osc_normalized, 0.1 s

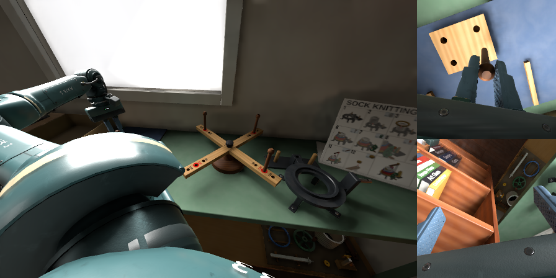R 399 -257 406, 0 0 -100, 0 100 0, 110. L 80 679 159, 5 -17 -99, -97 -24 0, 19. Base. Head 52 36. Camera 83 69 478, 49 64 -59, 79 -61 0

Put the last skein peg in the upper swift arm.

[0.000, 0.000, 0.000, 0.000, 0.000, 0.000, -1.00, 0.069, -0.110, 0.018, 0.002, 0.000, -0.082, 0.99, 0.000, 0.000, 0.000, 0.000, 0.000]
